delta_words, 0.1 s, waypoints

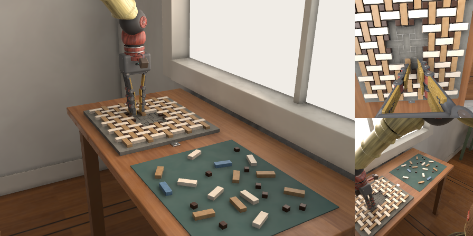R -136 428 1161, 0 100 0, -88 0 -47, 21. Camera 469, 0 38 93, 100 0 0

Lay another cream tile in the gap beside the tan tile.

R right 20 up 28 near 29 cw 8 open 4
